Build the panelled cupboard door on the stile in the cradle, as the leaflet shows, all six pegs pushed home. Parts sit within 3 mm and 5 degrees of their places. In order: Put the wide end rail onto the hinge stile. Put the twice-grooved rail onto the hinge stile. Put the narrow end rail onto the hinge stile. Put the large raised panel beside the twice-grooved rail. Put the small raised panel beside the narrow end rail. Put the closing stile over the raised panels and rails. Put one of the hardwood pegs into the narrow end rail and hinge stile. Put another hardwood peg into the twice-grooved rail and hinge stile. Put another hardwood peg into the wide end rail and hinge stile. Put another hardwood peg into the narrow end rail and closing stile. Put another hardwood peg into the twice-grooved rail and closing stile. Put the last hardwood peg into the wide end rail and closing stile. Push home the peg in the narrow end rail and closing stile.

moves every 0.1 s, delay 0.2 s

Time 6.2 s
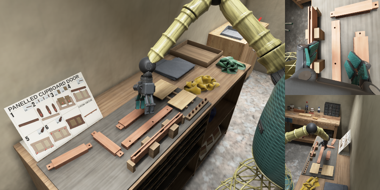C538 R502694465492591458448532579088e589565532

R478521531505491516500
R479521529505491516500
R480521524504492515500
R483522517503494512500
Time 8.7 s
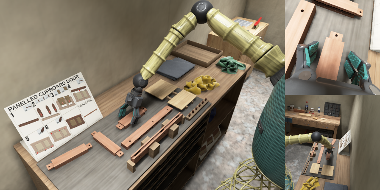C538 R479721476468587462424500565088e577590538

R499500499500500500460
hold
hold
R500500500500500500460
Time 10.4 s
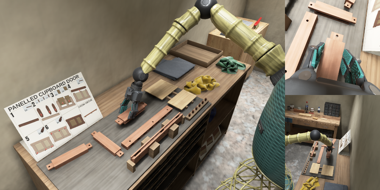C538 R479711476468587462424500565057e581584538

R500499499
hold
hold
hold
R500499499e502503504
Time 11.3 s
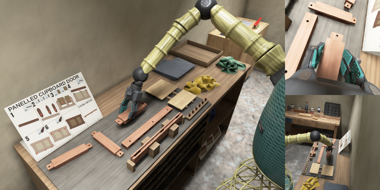C538 R479711475468587462424500565057e581585540

Re508522517
Re508524517
R501500499e509525517
R501499499501500500500e508524515
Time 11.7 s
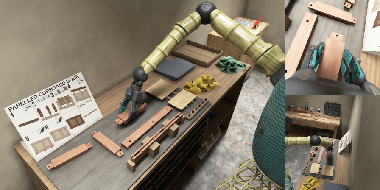C538 R479711475468587462424500565057e585594547

R502495492506496500500e499505501
R503489483511492501500
R504485476515490501500
R505484475516489501500
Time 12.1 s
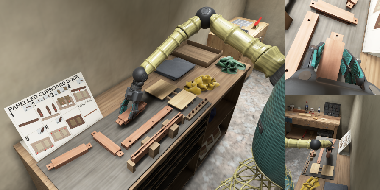C538 R479710474469589465421497562057e587602552

R505485477516489500500
R505487478515489500500e483469466
R505487477515489501500e484471465
R505486477516489501500e485471463
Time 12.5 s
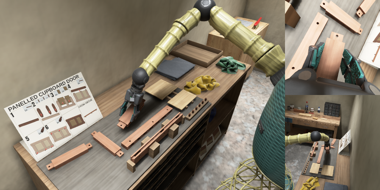C538 R481703464471594481413483546057e579587539

R506486476516490501500e486472461
R506487476516490501500
R506487476515489500500
R506487476515489500500
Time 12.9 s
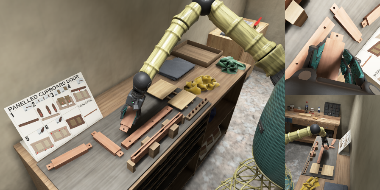C538 R484698454471596499408472527057e574575524

R507487476515489501500
R507488475516489501500e491480457
R507488475516490501500
R507489475515490501500
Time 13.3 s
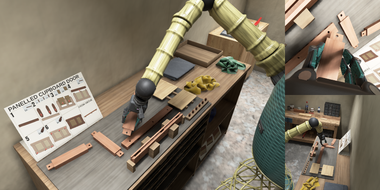C538 R487693444468594515406467504057e569564506

R507488475515489501500
R507487475515489500500e497486455
R507488475515490500500e497488455
R506489475515490501500e498489454
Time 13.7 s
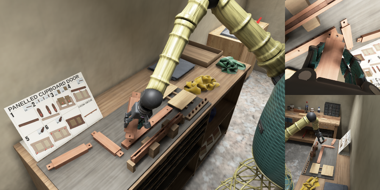C538 R489689435464589529407467484057e567556487

R506490476516489501500e500490454
R507490476516489501500e502491455
R507491477515490501500e502493457
R507493478515490501500e499498465
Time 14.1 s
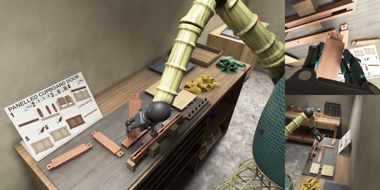C538 R492684424457580542412472462057e567551467

R506495479515489501500e499501467
R506496480515489501500e501500462
R506496481515489501500e503499460
R507497480515489501500e499504469
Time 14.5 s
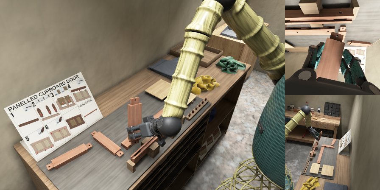C538 R495681414447567552421483441057e567550451

R507500482514490501500e493511481
R505502485513491501500e489515490
R503506489509494501500e485519499
R502510493505496501500e482522508
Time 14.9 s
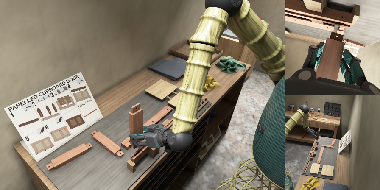C538 R498681406438555556431496427057e566551439

R501512497502498501500e483521512
R501511500e487517510
R500507501e493510505
R500503500e497505502
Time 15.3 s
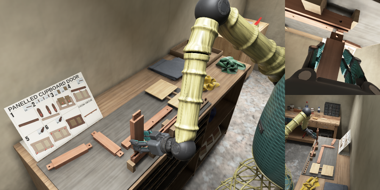C538 R499685403435550556435501424057e560560441

hold
hold
hold
hold
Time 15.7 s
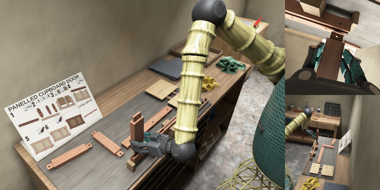C538 R499686403434550556435500424057e558562442

hold
R501502500501500500500
R502504500
R502505499
R502506499
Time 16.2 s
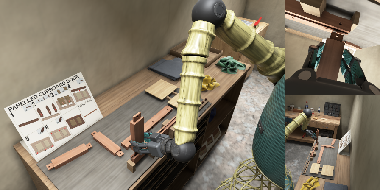C538 R499687403434550557435501424057e557563442

R501507500501500501500
R500508500
R500509500
R500508500e495507501
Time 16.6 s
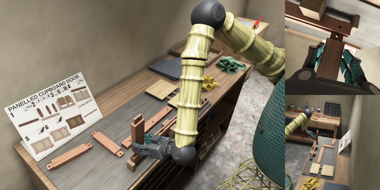C538 R500690403434549557435501424057e557564440

R500504500
hold
R501500500500500500500
hold
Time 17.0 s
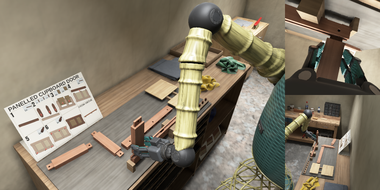C538 R500693403434549557435501424057e555567439

hold
hold
hold
R500500500
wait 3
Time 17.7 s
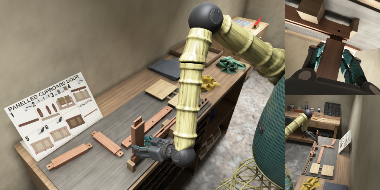C538 R500693403434549557435501424057e555567439

R500503500e496506505
R500507500e492512509
R500509501e490515511
R500509501500500500524e491514510
Re495508506
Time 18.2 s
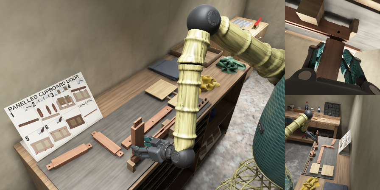C538 R500694403434549557435501424057e553570441

hold
hold
hold
hold
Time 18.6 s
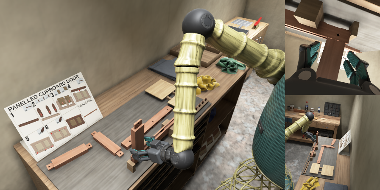C538 R500697403434549557435501424082e551573444

R513488488499500499500
R525475477498500498500e511481495
R523463477495500494500e513476512
R513457484492500490500e515474533
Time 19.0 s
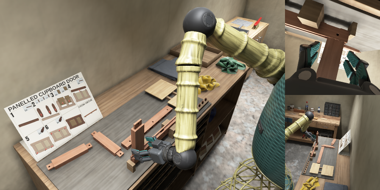C538 R501695402435550557435501424082e552572443

R505453491489500487500e516475545
R502452494488500486500e516479550
R499453496488500486500e514485552
R496457499487500486500e512493552
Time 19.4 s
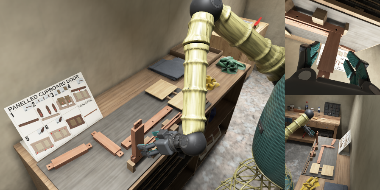C538 R509675394443566549435501424082e558561454

R490463507487500486500e510500553
R485468515487499486493e508507553
R480473522487499486500e505514553
R475478527487499486500e503520551
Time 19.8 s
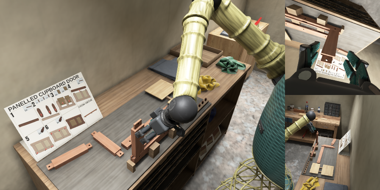C538 R507659394457582537436501423082e563557476

R471484531487499486500e502525548
R469490534488499487500e500529543
R469497533488500488500e497531535
R471504530489500488500e495532528
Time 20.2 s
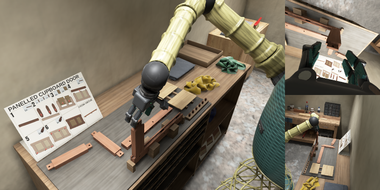C538 R495649407478596518437500422075e564565498

R473511525489499488500
R474519521490500489500
R476528518491500490500
R478534514492500490500e485538505
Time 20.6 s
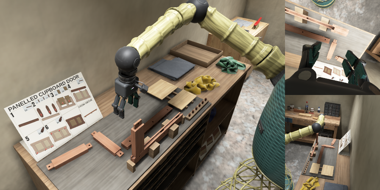C538 R482652419496600501438499422075e562579510

R479541511492501490500e484541502
R480545510493501491500e484541498
R480547509493500491500e485543496
R481546508492500491500e485542493
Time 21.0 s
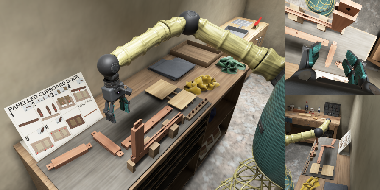C538 R473667425512599489437499422075e556595512

R480547508492501491500e486543491
R480547509493501491500e486543487
R480547509493501491500e486544483
R482546508493500492500e486544480
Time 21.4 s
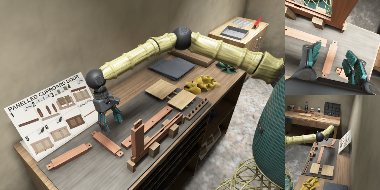C538 R464687429526594478436499423075e549614509

R486543505494500493500
R492538502496501495500
R499528498498501497500
R503518496
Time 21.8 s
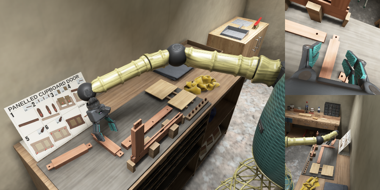C538 R457707432538587469436500423075e543632500

R504510497
R503505498
hold
R500500499
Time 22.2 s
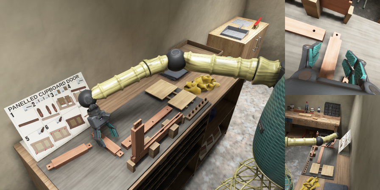C538 R458714431539586468436500423075e543638498

hold
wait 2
R503506497
R506512494
R507515492
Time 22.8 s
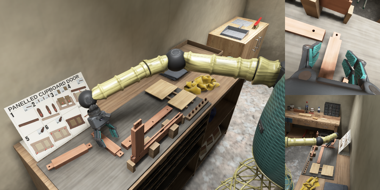C538 R458714430539586468436500423075e543638498

R506513493500501501500e501509504
R504508495e501508504
R502503499e500503502
hold
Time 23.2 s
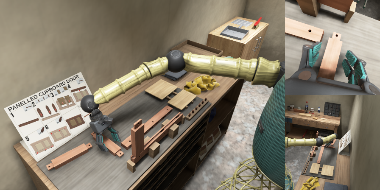C538 R460720428538587468435500424075e543641499

R500500499500500500460
R500500499500500500460
R500500500500500500460
R501500500500500500460
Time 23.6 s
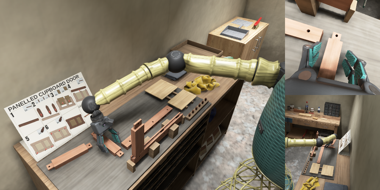C538 R461721427538587467435500424075e543641499

R501500500500500500490
R500500500500500500490
R500498500500500500490
R500490499
R500481499
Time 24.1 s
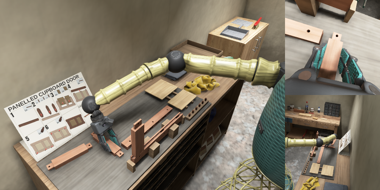C538 R461721427538587467435500424044e543641499

R500476500
R500477500
R500486500
hold
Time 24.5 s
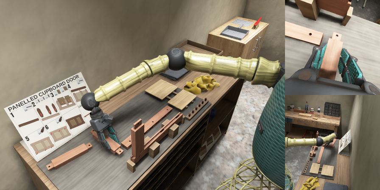C538 R461714427538587467435500424044e543637500

hold
R506490504505500506500
R513480509511500511500e513465526
R518473512514500514500e516458529
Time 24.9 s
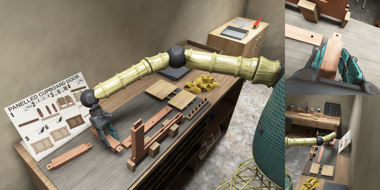C538 R461711427538587467435500424044e544635501

R521476511514500513500
R524478510513500513500
R529478509513500513500
R536477508513500513500e522456519
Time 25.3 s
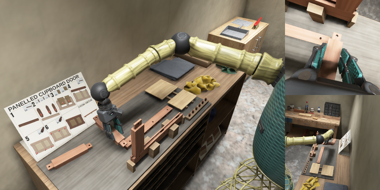C538 R468702432520597484435501424044e550619512

R542477506513500513500e523458517
R543480505512499513500e523458513
R541482505512499513500e521459507
R539486503513500514500e517463500
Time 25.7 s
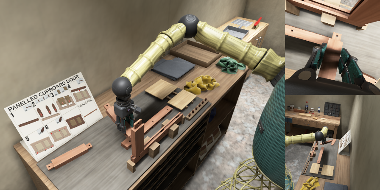C538 R483693435499600503434501425044e559600521

R535488502513500514500e512467494
R531491501513500513500e507470488
R527493501513500513500e504473484
R526495501513500514500e501476480
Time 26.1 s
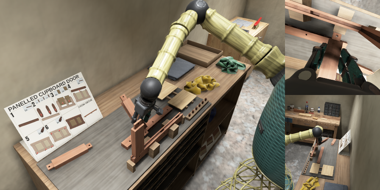C538 R498687437480596518434500424044e567584522

R526495500513500514500e498478476
R526495500513500514500e495480473
R527495500513500514500e494481469
R527495500513500514500e492483465
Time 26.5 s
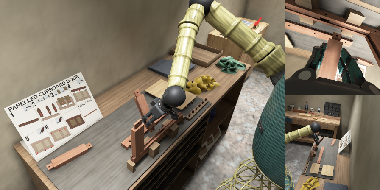C538 R511684438458583536435500424044e568573515

R526495500513500514500e489488462
R525496500513501513500e486492460
R522498500512501512500e485497460
R515504499509500509500
